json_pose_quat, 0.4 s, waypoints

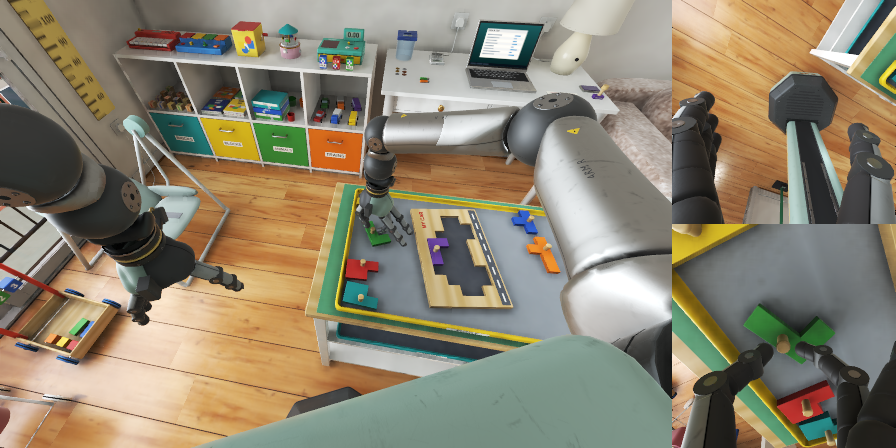R 579 -250 49, -4 -3 -100, -71 -70 5, 21, tips 0 -20 145, 23 103 129, 0 19 146, -23 102 129. L 372 174 256, 0 0 -100, 0 -100 0, 126, tips 0 76 145, 23 -74 147, 0 -74 147, -23 -74 147. Base. Camera 128 -19 695, 60 -15 -79, -25 -97 0
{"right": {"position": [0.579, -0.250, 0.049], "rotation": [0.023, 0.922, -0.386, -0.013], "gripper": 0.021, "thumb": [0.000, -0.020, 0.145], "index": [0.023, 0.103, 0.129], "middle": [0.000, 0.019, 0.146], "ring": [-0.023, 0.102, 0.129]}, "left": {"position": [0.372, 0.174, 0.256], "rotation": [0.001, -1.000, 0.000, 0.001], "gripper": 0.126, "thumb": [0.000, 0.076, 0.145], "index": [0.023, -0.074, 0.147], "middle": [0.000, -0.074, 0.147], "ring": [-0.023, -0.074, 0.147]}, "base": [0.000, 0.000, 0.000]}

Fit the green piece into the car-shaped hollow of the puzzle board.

{"right": {"position": [0.579, -0.250, 0.037], "rotation": [0.023, 0.922, -0.386, -0.012], "gripper": 0.009, "thumb": [0.000, -0.014, 0.145], "index": [0.023, 0.102, 0.129], "middle": [0.000, 0.012, 0.146], "ring": [-0.023, 0.103, 0.129]}, "left": {"position": [0.373, 0.174, 0.256]}}
